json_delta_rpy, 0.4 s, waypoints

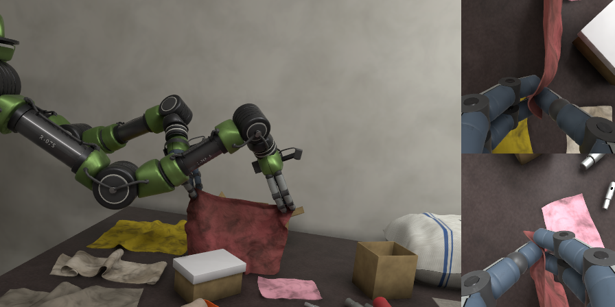R 728 -561 188, 31 -32 -89, -70 -71 1, 0, tips 0 -5 146, 12 5 148, -12 7 148. L 552 -387 189, 28 -30 -91, -71 -71 2, 0, tips 0 5 147, 12 -6 147, -12 -7 148. Camera 80 -1264 444, 55 83 -14, 84 -54 8

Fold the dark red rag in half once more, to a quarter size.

{"right": {"position": {"x": 35.5, "y": 37.0, "z": -33.9}, "rotation": {"roll": -0.1, "pitch": -0.1, "yaw": 0.0}, "thumb": {"thumb_x": 0.0, "thumb_y": 11.7, "thumb_z": -5.4}, "index": {"index_x": 0.0, "index_y": -10.8, "index_z": -4.8}, "middle": {"middle_x": 0.0, "middle_y": -8.9, "middle_z": -3.8}}, "left": {"position": {"x": 33.9, "y": 35.6, "z": -34.2}, "rotation": {"roll": -0.7, "pitch": 0.7, "yaw": 0.0}, "thumb": {"thumb_x": 0.0, "thumb_y": -12.5, "thumb_z": -5.7}, "index": {"index_x": 0.0, "index_y": 7.7, "index_z": -3.5}, "middle": {"middle_x": 0.0, "middle_y": 10.7, "middle_z": -4.2}}}
